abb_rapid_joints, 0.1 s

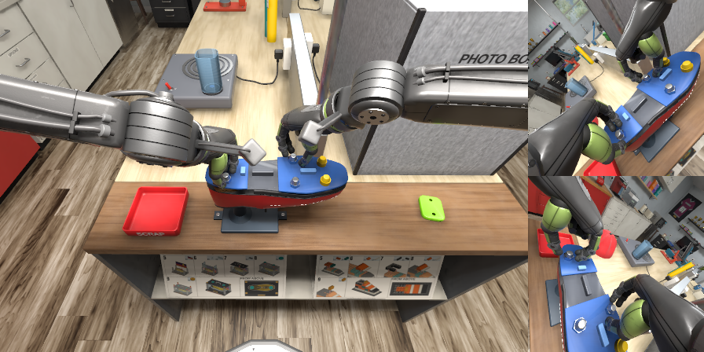R joints 105 41 -106 114 73 -48 42, 477 -66 1009, 2 2 -100, 76 65 3, 24, tips 15 27 124, 24 67 125, 6 66 125, -10 41 63, -22 40 58. L joints 114 37 -112 129 60 -66 88, 423 74 1010, 2 -1 -100, -97 24 -2, 23, tips 15 -28 124, 23 -66 125, 6 -66 125, -10 -41 61, -22 -40 55. Torso joints 428. Base. Head 0 50. Camera 100 -1 1393, 64 0 -77, 0 -100 0
T_ROB_R: MoveAbsJ [105.4,41.3,-105.9,114.1,73.2,-48.1,41.7], vmax, fine, tool0;
T_ROB_R: g_MoveTo 24.5;
T_ROB_R: Set_thumb [15.1,27.1,124.2];
T_ROB_R: Set_index [23.7,66.8,125.5];
T_ROB_R: Set_middle [6.4,66.4,125.1];
T_ROB_R: Set_ring [-9.5,40.5,62.8];
T_ROB_R: Set_little [-21.6,39.6,58.0];
T_ROB_L: MoveAbsJ [113.8,36.9,-111.9,129.5,59.9,-66.4,88.4], vmax, fine, tool0;
T_ROB_L: g_MoveTo 22.9;
T_ROB_L: Set_thumb [14.8,-27.9,124.2];
T_ROB_L: Set_index [23.4,-65.8,124.9];
T_ROB_L: Set_middle [5.6,-65.7,124.7];
T_ROB_L: Set_ring [-9.7,-40.8,61.4];
T_ROB_L: Set_little [-21.7,-39.9,55.5];
Set_torso [428.2];
Set_base [0.0,0.0,0.0];
Set_head [0.0,50.0];

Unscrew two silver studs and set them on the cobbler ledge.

T_ROB_R: MoveAbsJ [105.9,37.3,-105.7,117.8,61.5,-61.1,70.5], vmax, fine, tool0;
T_ROB_R: Set_thumb [14.8,26.2,124.3];
T_ROB_R: Set_index [23.6,66.7,125.5];
T_ROB_R: Set_middle [6.4,67.0,125.3];
T_ROB_R: Set_ring [-9.5,40.5,64.0];
T_ROB_R: Set_little [-21.7,39.4,59.3];
T_ROB_L: MoveAbsJ [114.3,43.1,-114.4,127.6,64.6,-50.3,63.7], vmax, fine, tool0;
T_ROB_L: g_MoveTo 22.8;
T_ROB_L: Set_thumb [14.3,-28.4,124.2];
T_ROB_L: Set_index [23.4,-65.9,124.9];
T_ROB_L: Set_middle [5.6,-65.6,124.6];
T_ROB_L: Set_ring [-9.7,-40.8,63.4];
T_ROB_L: Set_little [-20.7,-38.9,58.5];
